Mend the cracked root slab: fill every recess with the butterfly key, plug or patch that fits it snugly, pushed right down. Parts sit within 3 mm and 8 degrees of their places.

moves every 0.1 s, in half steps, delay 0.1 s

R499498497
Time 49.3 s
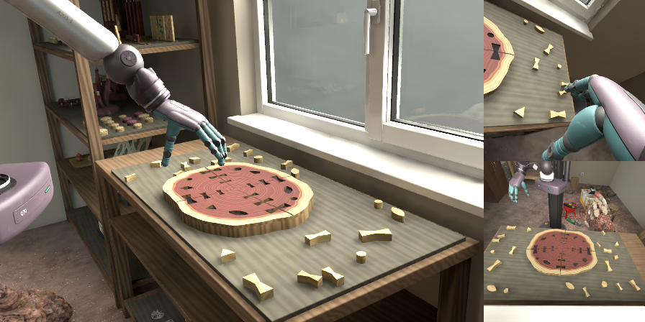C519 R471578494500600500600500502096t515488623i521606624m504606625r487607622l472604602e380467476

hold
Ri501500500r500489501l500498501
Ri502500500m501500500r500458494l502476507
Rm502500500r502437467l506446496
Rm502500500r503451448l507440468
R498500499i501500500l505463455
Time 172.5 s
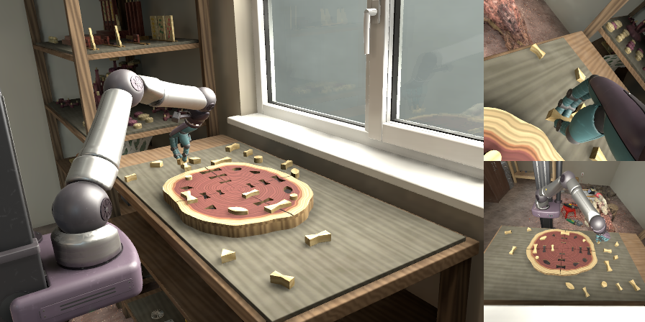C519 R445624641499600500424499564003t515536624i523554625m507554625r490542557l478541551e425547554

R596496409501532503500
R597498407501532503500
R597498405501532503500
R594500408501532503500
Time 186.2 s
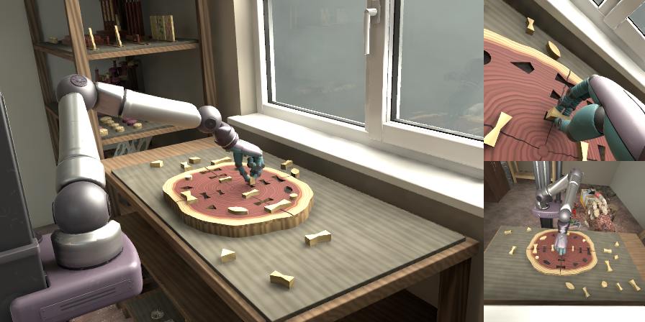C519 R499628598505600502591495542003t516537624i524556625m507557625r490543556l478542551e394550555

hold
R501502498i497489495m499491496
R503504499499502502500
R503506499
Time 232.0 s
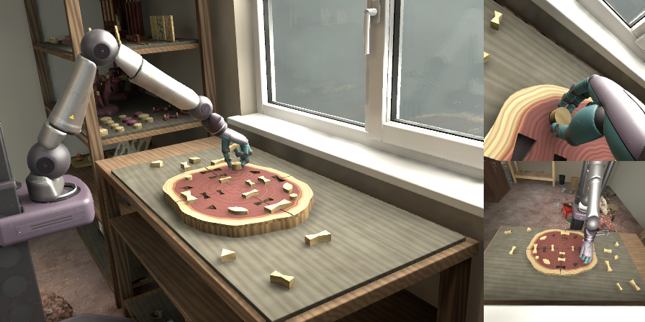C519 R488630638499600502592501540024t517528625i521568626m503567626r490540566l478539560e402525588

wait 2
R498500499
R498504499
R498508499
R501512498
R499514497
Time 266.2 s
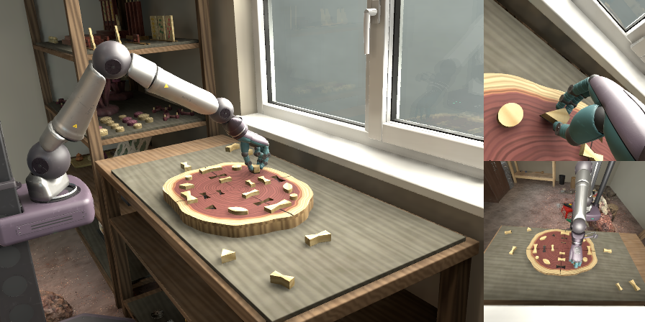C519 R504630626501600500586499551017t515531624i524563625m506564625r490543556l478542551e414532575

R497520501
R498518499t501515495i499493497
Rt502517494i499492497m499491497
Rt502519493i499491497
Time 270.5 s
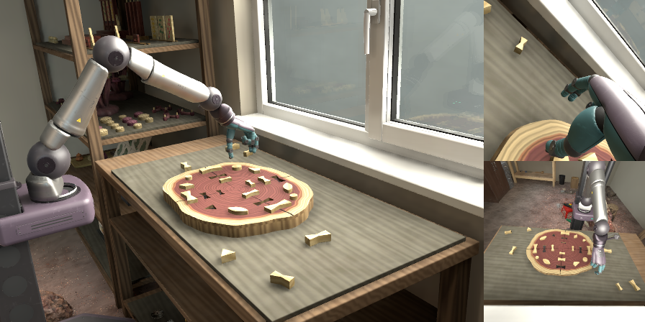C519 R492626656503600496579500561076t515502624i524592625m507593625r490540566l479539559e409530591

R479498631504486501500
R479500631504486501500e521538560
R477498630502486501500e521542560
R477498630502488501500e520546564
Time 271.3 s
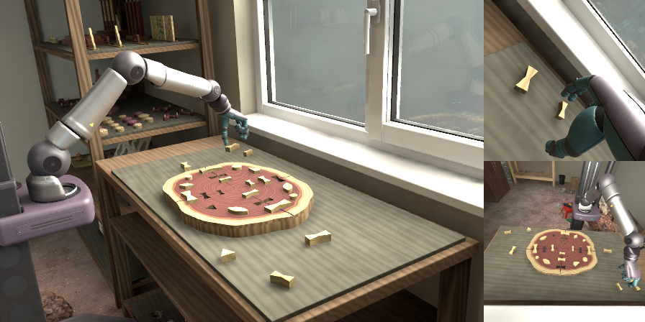C519 R485626703501600499569500572076t515502624i524592625m507593625r490540566l479539559e415545615

R482508606502488501500
R483516589502490501500
R487522566
R493526544502496501500
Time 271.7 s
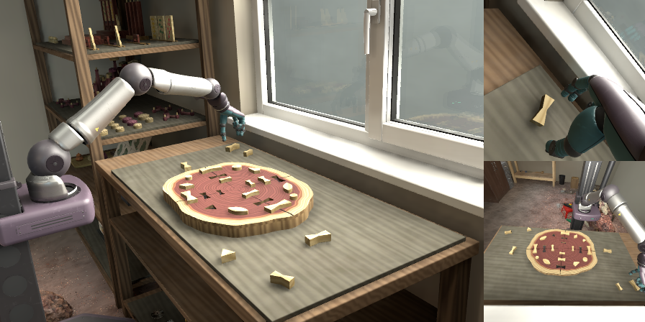C519 R482628717500600499565500576076t515502624i524592625m507593625r490540566l479539559e416553624

R496526524
R498522512
R499514504
hold
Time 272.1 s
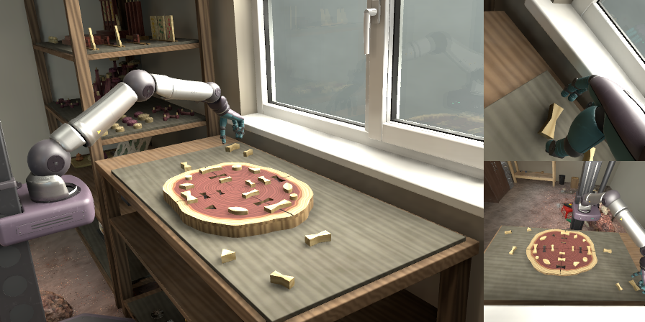C519 R481632722500600500564500577076t515502624i524592625m507593625r490540566l479539559e416558628

hold
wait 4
R499496496
hold
hold
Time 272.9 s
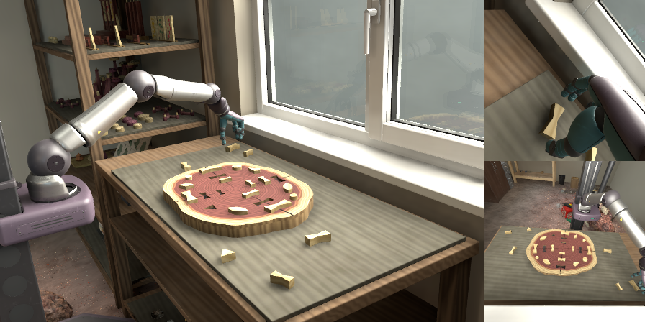C519 R481632722500600500564500577076t515502624i524592625m507593625r490540566l479539559e416559628

hold
R501508496t500507501i500495500m500495500
R501520496
R501530496t500506500i500495500m500495500
R499532497t500503500i500495500m500495500
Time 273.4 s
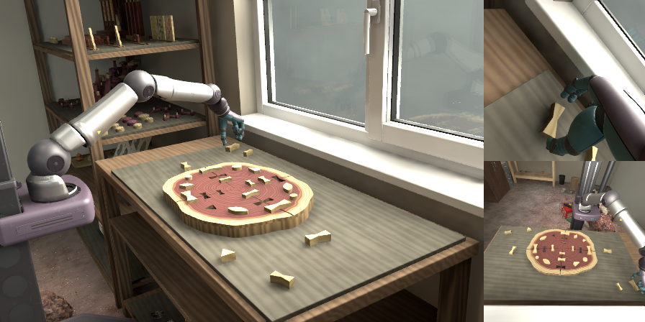C519 R482634722500600500564500577067t515506625i524588625m507589625r490540566l479539559e417559628

R499524497t500503500i500495500m500495500
R499516497t500504500i500495500m500495500
R499508497i500495500m500495500
R499504497t500499500i500499500m500495500
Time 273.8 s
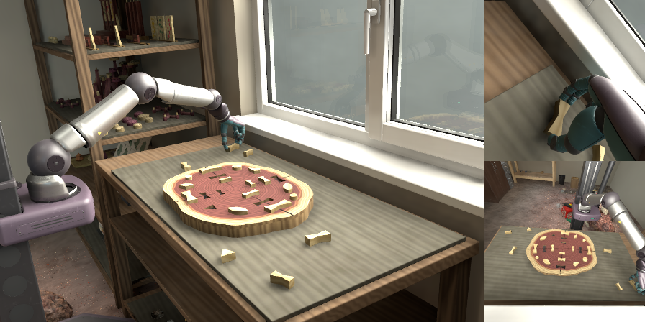C519 R482638722500600500564500577057t515510625i524583625m507583625r490540566l479539559e417561629

Rt500504500i500498500m500498500
Rt500514499i499495500m500496499r500501498l500501498
Rt501523497i499491499m500493498r500500497l501500497
Rt501523497i499490499m499491498r500500497l501501497
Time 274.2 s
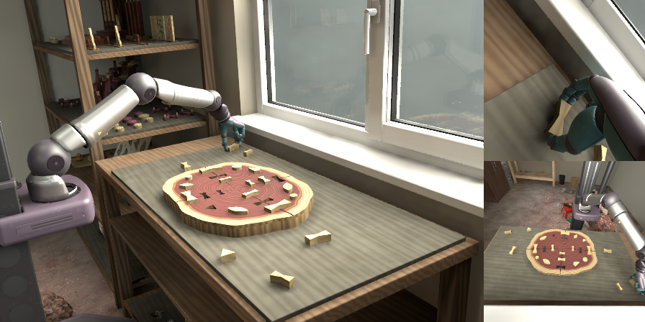C519 R482639722500600500564500577055t515511625i524581626m507581625r490540565l479539559e417561629

Rt502523497i499487499m499488498r500500497l501501498
Rr500500497l500500498
Rr500500497l500500498
Rt502523496i499488498r500500497l500500498
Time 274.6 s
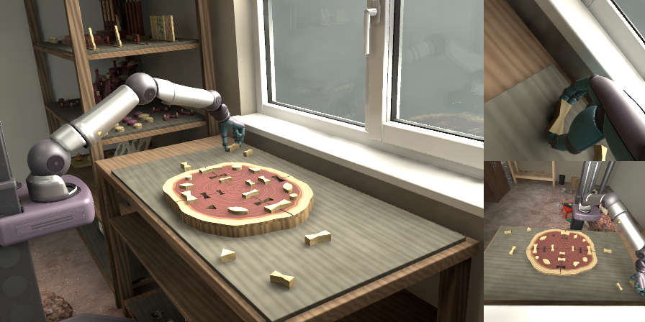C519 R482639722500600500564500577053t515512625i524581626m506581625r491540561l479540555e417561629

R499486497
R499462497r499501497l500501498
R498436493
R498418482
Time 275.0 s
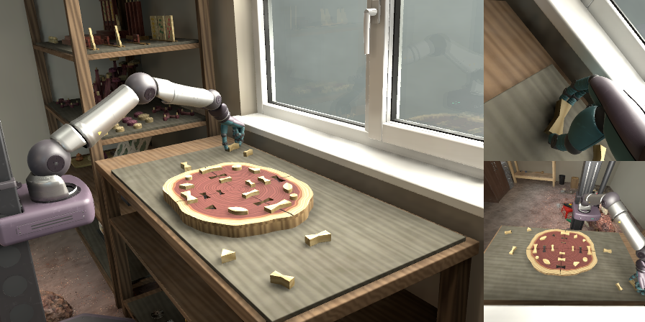C519 R482637722500600500564500577053t515512625i523581625m506581625r490540558l479540553e417560629

R496420463500504500500r500501499l500501499
R494438440500506500500
R491460412500510500500
R490478384500514500500r500502499
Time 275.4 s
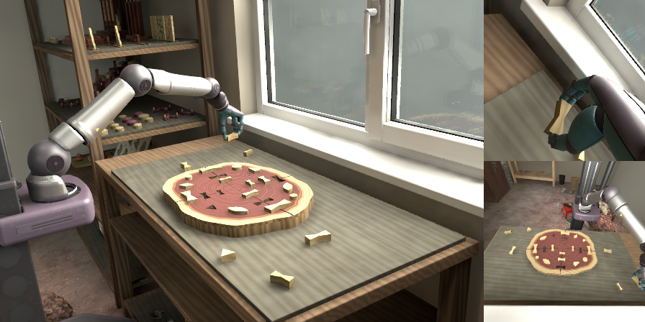C519 R481625716500600500565500576053t515512624i523581625m506581625r490542557l478542551e414549622

R487490364500516500500
R486496355499518502500
R485498352499518502500
R485498352499518502500
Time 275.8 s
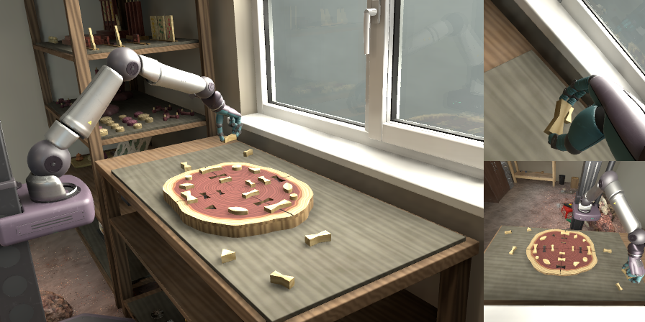C519 R480623698500600500571500570053t515512624i523581625m506581625r490543556l478542551e410538612

R485498352500518500500
R485498352500516500500t500523497
R485500350500518500500
R485500350499518502500
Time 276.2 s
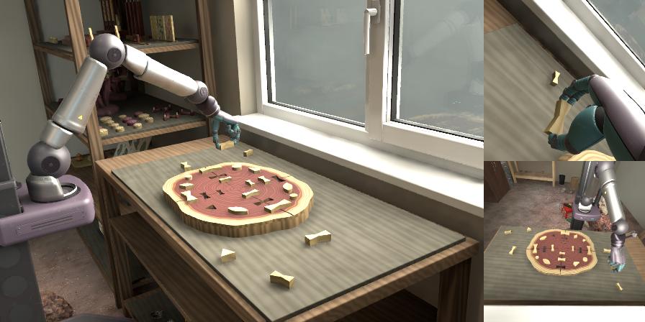C519 R478623674500600500578500563053t515512625i523581625m506581625r490543556l478542551e403528600

R485500352499518502500
R485498352499518502500
R485500357499516502500
R485502363500516500500
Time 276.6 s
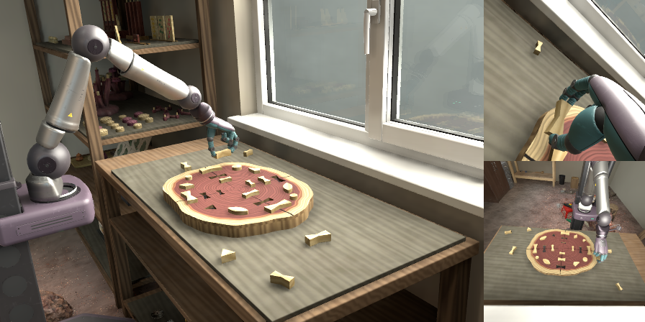C519 R475623650500600500584500555053t514512625i523580625m506581625r490543556l478542551e395521588

R486508378500514500500t502523496
R487514398500512500500
R491518423499510502500
R495522447
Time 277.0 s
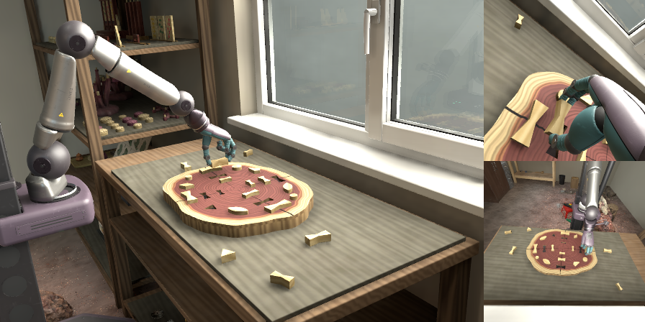C519 R473624627500600501588500547053t514512624i523580625m506581625r490543556l478542551e390518578

R496520469
R497518484
R498512493
hold
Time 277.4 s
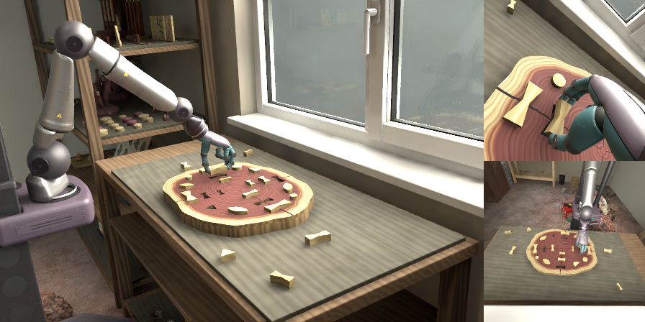C519 R473628622499600501589501545053t514512624i523580625m506581625r490543556l478542551e390518577

hold
hold
hold
R497502501497502497500
R497504501
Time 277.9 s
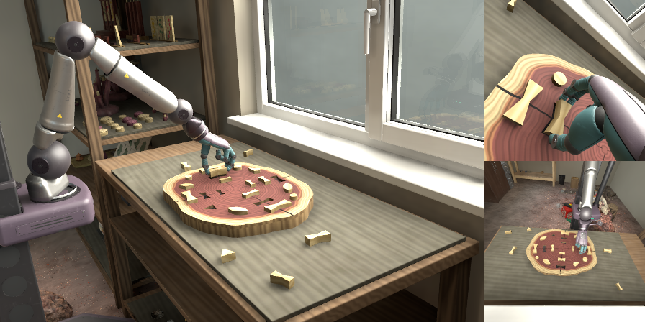C519 R473629622499600500589501545053t514512624i523580625m506581625r490543556l478542551e391519577

R497506503497502497500
R498506499
R498508499
R498510499
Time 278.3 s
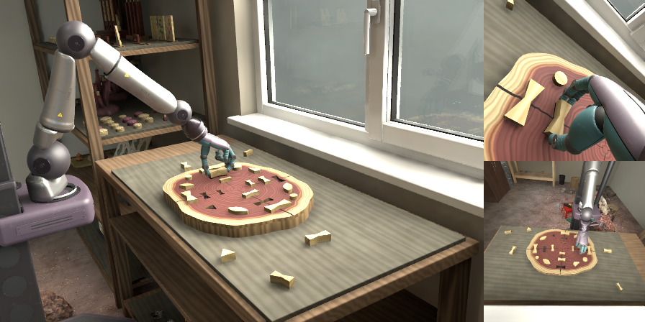C519 R473629623500600499590500544053t514512624i523580625m506581625r490543556l478542551e390518579

R498516499t503523497
R499520497
R499518497
hold
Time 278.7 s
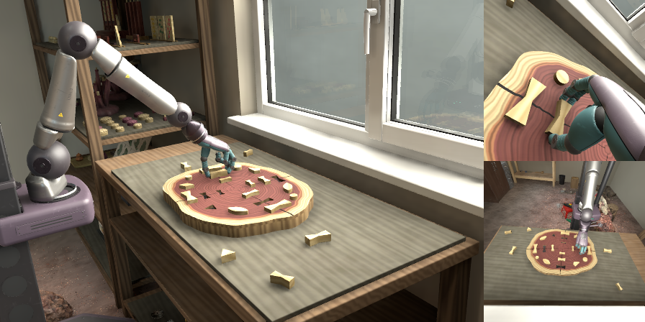C519 R473631623501600499590500544053t515512624i523580625m506580625r490543556l478542551e392519580

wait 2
R499504497t501512499i500494500m500495499
R499500497t500501500i500500501m500499500
R498498499t500498500i500502500m500502500
R498494499t500496500i500504500m500504500
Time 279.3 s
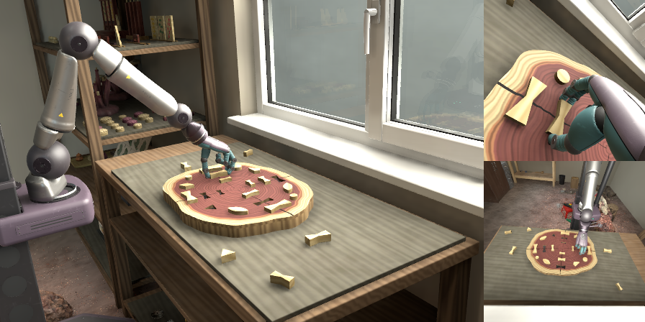C519 R473632623501600499590500544056t515510625i524581626m506581625r490543556l478542551e392519580

R496482499t500495500i500506500m500506500r500499502l500499501
R497470497i500505500r500497503l500500503
R488466487499500497500t500499500r500499505l500499504
R476472479496500499500r500499503
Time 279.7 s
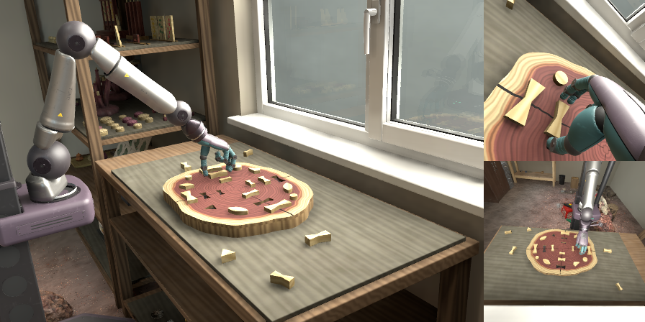C519 R473629622501600499590500544066t515505625i524587626m506587625r490541558l478541553e390519580

R462484470494500498500r500500502l501498504
R458494464492500497500r500500502
R463502468493500495500r500500502l501499503
R473504475r500500502
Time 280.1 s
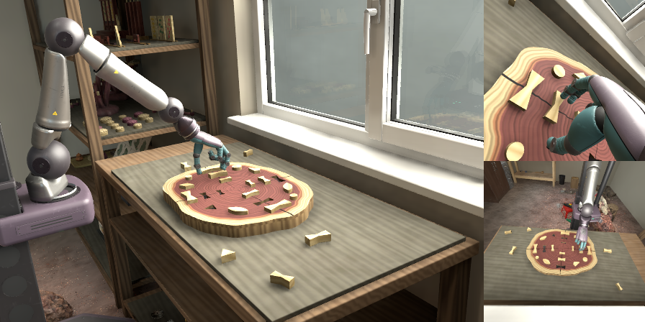C519 R468627618502600495590500544066t515506625i524587626m506587625r490541562l479539558e384516578

R483508488r500500502l500500502
R492510493r500500502l500500501
R497514497r500500502
R499518497
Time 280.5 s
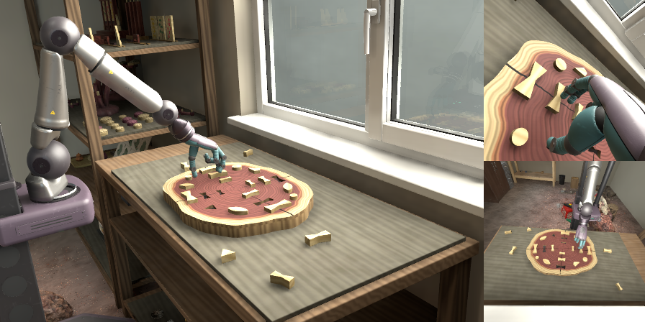C519 R465628615503600494590500544066t515506625i524587626m506587625r490541565l479539560e381515579

R497526497r500499501
R495536496
R495536496
hold
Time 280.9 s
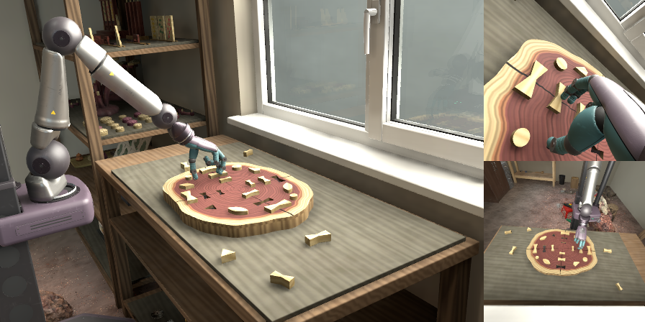C519 R465630616506600496590497544065t515506625i523586625m506587625r490540566l479539560e382516579

hold
hold
R495508496t500505500i501493501m500494500
R494488498t500511500i501486501m500488500
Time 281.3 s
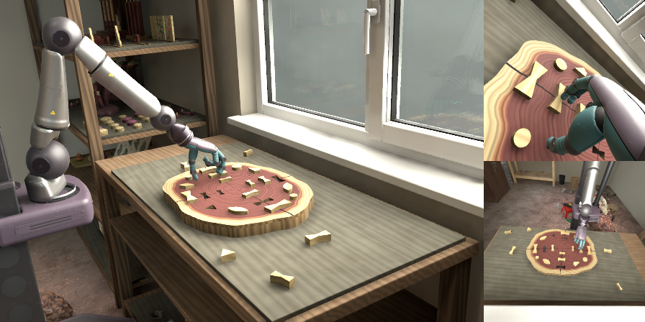C519 R465630616507600497590495544064t515507625i523586625m506586625r490540566l479539560e382516579

R494480506t500511500i501487501m500488500
R490474518495500507500t500511500m500488500
R488476540499502504500t500509500i500508500m500495500
R480482561t500503500m500496500
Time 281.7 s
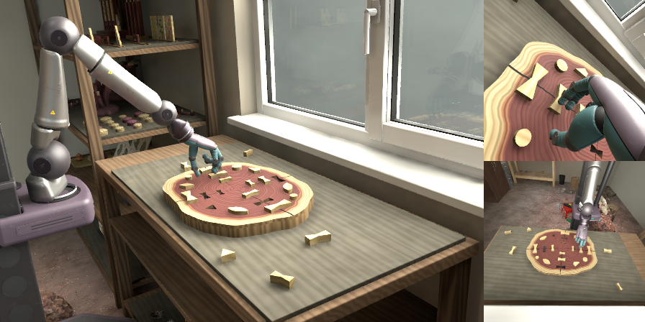C519 R464627617504600495590499544038t515519625i524574626m506572625r490540566l479539560e380515579

R471490587501504503500t500503500e488498547
R464494608504504501500t500501499i500492499e486500557
R456498618504504501500t501508498i499487499m500496499r500501498l500500498
R452498623506504502500t500502500i500493500m500499500r500501500l501500500
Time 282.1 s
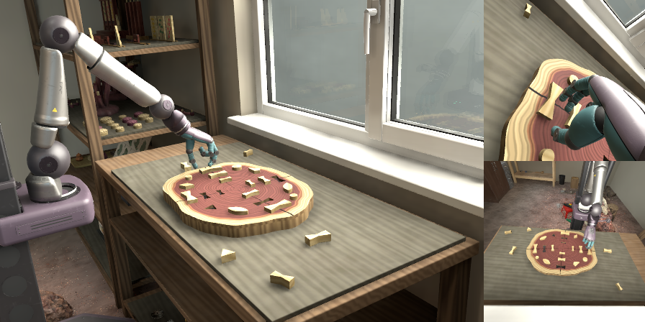C519 R459626634502600496591500542032t515525624i524576625m506569625r490540565l479539559e377515589

R445498625506504502500i500495500r500500501l500500501
R442500622506504502500i500499500l500500501
R440502615504504501500t500508498i500495499m500496499r500500499l500500499
R442506605504504501500t500499500i500497500m500501500r499500500l501500500
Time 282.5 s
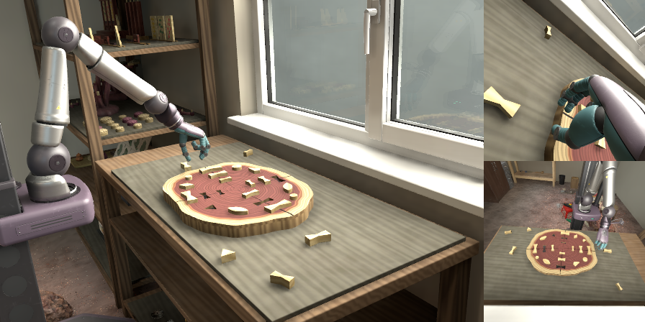C519 R450626654501600498592500540027t515527624i523571625m506568625r490540566l479539559e373516599

R448512588504504501500
R456518571r500500501l500500501
R468526548
R479526531502502501500
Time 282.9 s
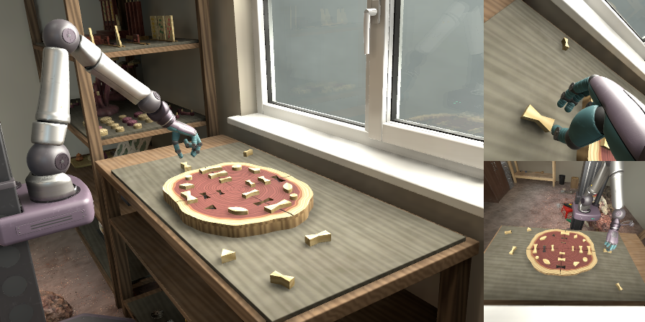C519 R443628666500600499592500538029t515525624i523569625m506569625r490540566l479539560e371517605

R489524513
R496518505
R498512499
hold
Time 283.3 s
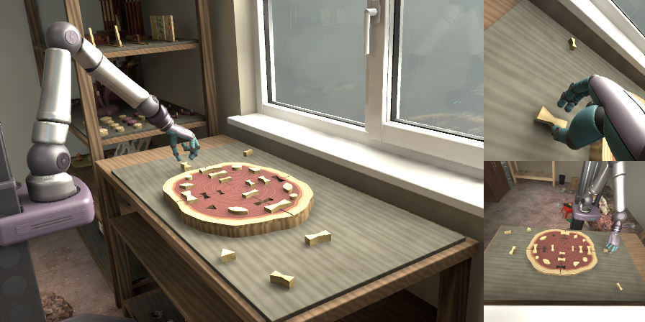C519 R441632669500600500593500537030t515524624i523569625m506569625r490540566l479539560e371519611

hold
hold
R499510497t500505500i500495500m500495500
R499520497
R499530497t500505500i500495500m500495500
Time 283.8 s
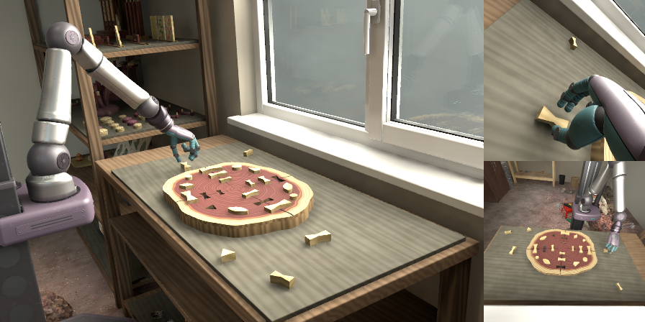C519 R441633669500600500593500537028t515525624i523568625m506568625r490540566l479539560e371519611

R499530496t500504500i500495500m500495500
R499524497t500504500i500495500m500495500
R501518496t500504500i500495500m500495500
Rt500504500i500495500m500495500
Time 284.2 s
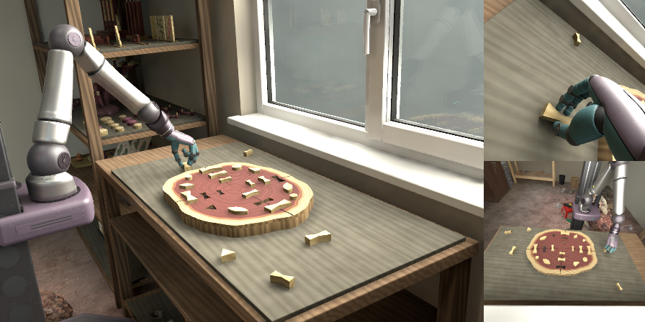C519 R441638669500600500593500537014t515531624i524561625m506561625r490540566l479539560e371521615

Rt500504500i500495500m500495500
Rt500503499i500498499m500499499
R499500497t501512496i499495497m500496497r500500498l500500498
Rt502520493i498492497m500492496r500500497l501500497
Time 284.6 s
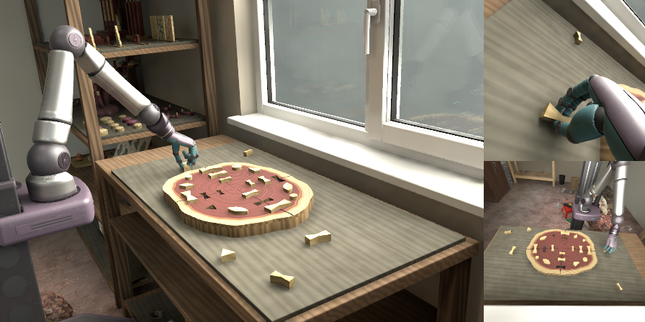C519 R441639669500600500593500537009t515534624i524558625m506558625r490540566l479539560e371522617

Rt502521492i498490497m499491496r500500497
Ri498489496m499490495r500500497l501501497
Rr500500497
Rr500500497l500500498
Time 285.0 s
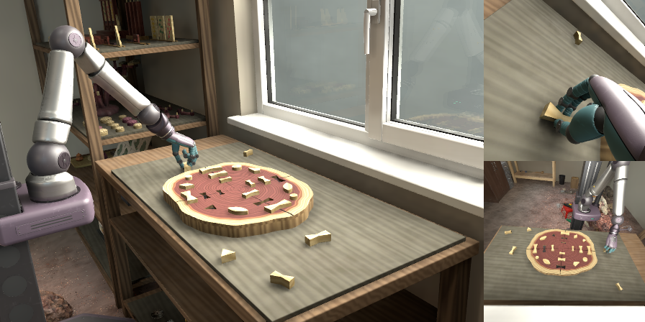C519 R441639669500600500593500537007t515535624i524557625m506557625r490540562l479540556e371522617

Rm499490496r500500497l500500498
R499486497
R499462497r500501497l500501498
R504436495
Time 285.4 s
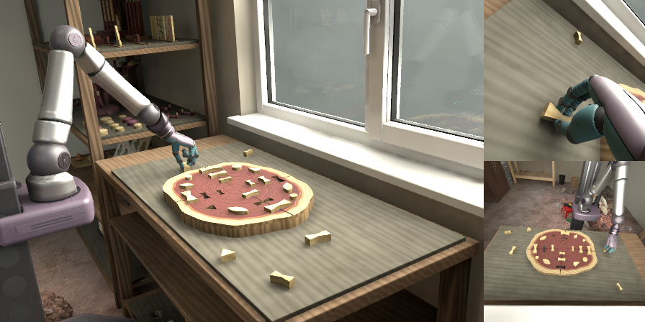C519 R441638669500600500593500537007t515535624i524557625m506557625r490540559l479540554e371522617

R512420491
R531424479r499501499l500501498
R550440467500498500500
R572460451
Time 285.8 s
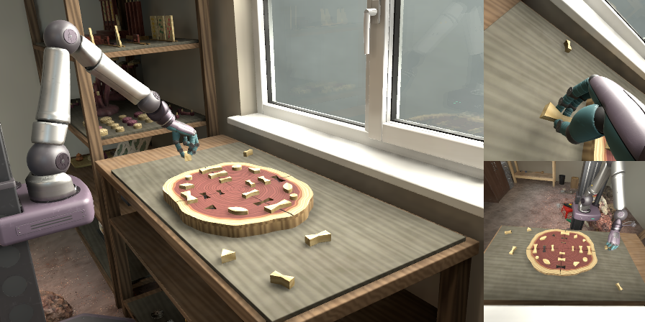C519 R443627667500600500593500537007t515535624i524557625m506557625r490541557l478541551e371518607

R595478436503496499500r500501499
R610490424503496499500
R619496415
R620498413501496498500
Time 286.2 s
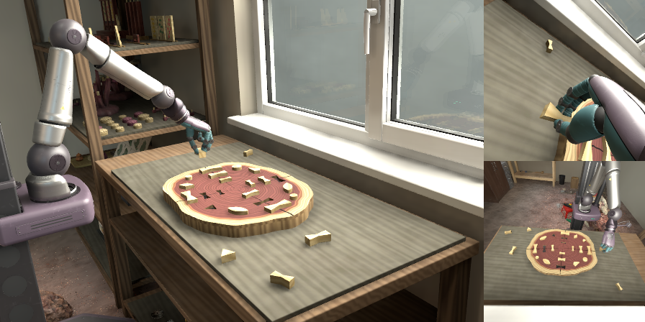C519 R459623657500600500592500539007t515535624i524557625m506557625r490542556l478542551e378517601

R621498411
R619498409501496498500
R620498407501496498500
R618498406
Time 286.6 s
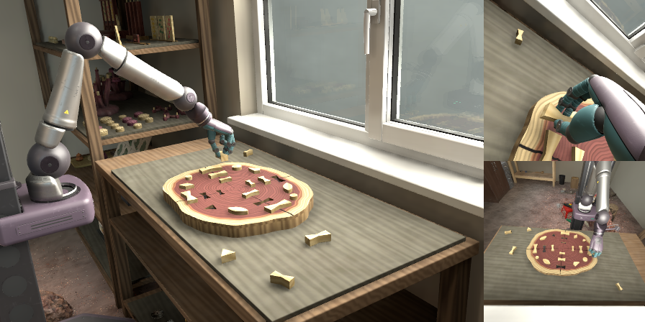C519 R479623644501600500591499541007t515535624i524557625m506557625r490542556l478542551e391520593

R616498405501496498500
R614498405e577542421
R613500402501496498500
R609500403
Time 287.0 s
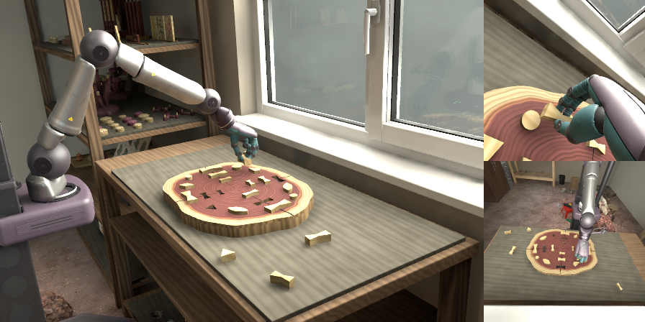C519 R498623629501600500590499543007t515535624i524557625m506557625r490542556l478542551e404525582

R601502406501496498500
R589506417
R574512429
R555518447
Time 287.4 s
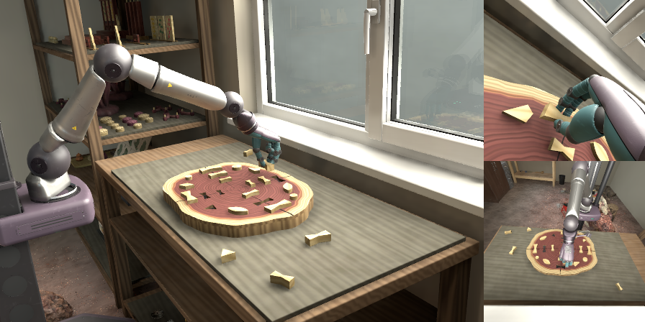C519 R516624613501600501589498545007t515535624i524557625m506557625r490542556l478542551e417536569

R538522465
R520522480
R510518491
R501510496
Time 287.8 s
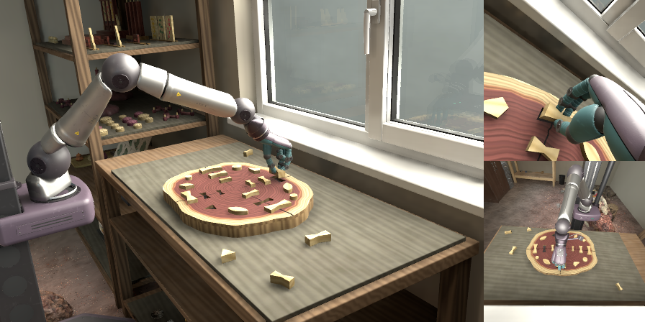C519 R521627609502600501589498545007t515535624i524557625m506557625r490542556l478542551e420540566

hold
hold
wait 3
R497500503
hold
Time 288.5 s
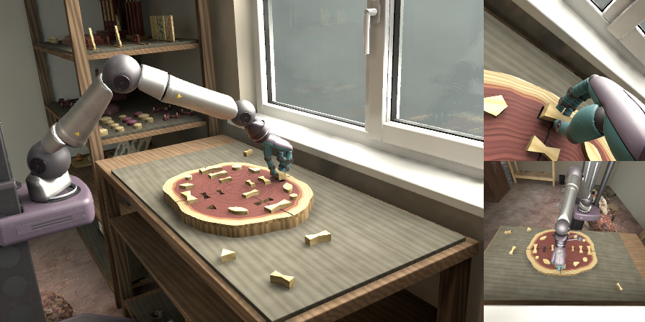C519 R521629609502600501589498545007t515535624i524557625m506557625r490542556l478542551e421541566

R497500503500498500500
R497498501
hold
hold
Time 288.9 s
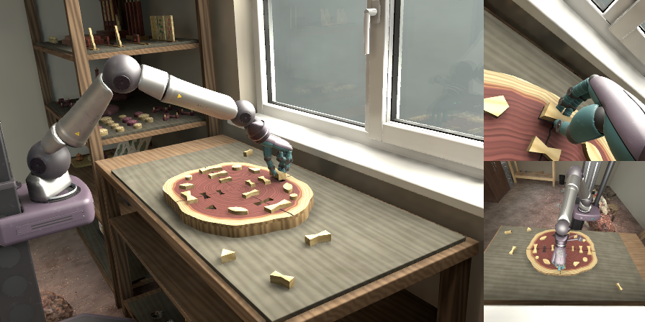C519 R521629609502600501589498545007t515535624i524557625m506557625r490542556l478542551e421541566

R498502499
R500506500
R501510498499500497500
R500512500
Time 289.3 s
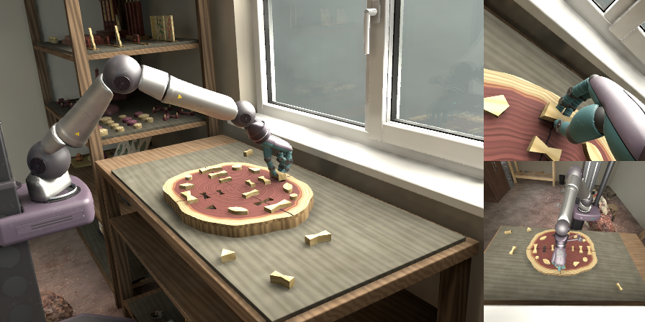C519 R521629609502600501589498545007t515535624i524557625m506557625r490542556l478542551e421541566

R498516499
R496520499
hold
R498514499
